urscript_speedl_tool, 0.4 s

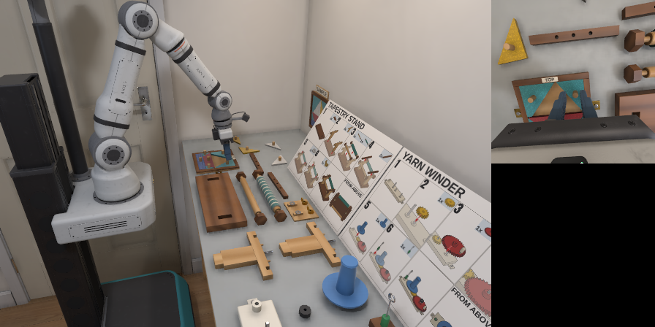R -75 589 1200, 9 100 2, 20 1 -98, 25. Base. Camera 638, 0 46 89, 100 1 0

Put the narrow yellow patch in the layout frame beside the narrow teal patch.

speedl(in_tool([0.077, -0.209, -0.055, 0.12, 0.00, -1.27]), a=5)
rq_move(196)
set_base([0.000, 0.000, 0.000])
